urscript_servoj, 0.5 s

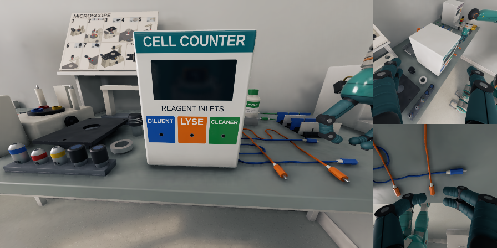R joints 62 79 -35 109 -89 91 -42, 455 -313 63, -5 12 -99, -9 -99 -12, 29, tips 0 -24 130, 12 22 131, -12 22 131. L joints 12 100 50 123 -54 61 -97, 411 219 381, 46 -67 -58, -82 -57 0, 126, tips 0 75 145, 12 -74 147, -12 -74 147. Torso joints 407. Base. Camera 192 4 197, 94 5 -33, 5 -100 0
servoj([1.0884, 1.3826, -0.6157, 1.8998, -1.5495, 1.5861, -0.7363]) # right
rq_move(197) # right
set_thumb([0.000, -0.024, 0.130]) # right
set_index([0.012, 0.022, 0.131]) # right
set_middle([-0.012, 0.022, 0.131]) # right
servoj([0.2063, 1.7370, 0.8669, 2.1538, -0.9359, 1.0641, -1.7008]) # left
rq_move(0) # left
set_thumb([0.000, 0.075, 0.145]) # left
set_index([0.012, -0.074, 0.147]) # left
set_middle([-0.012, -0.074, 0.147]) # left
set_torso([0.407])
set_base([0.000, 0.000, 0.0000])

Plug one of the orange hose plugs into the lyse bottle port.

servoj([1.1208, 1.3059, -0.7085, 1.8787, -1.6727, 1.6446, -0.5989]) # right
set_thumb([0.000, -0.024, 0.129]) # right
servoj([0.2062, 1.7367, 0.8664, 2.1536, -0.9355, 1.0637, -1.7016]) # left
set_base([0.000, 0.000, -0.0001])
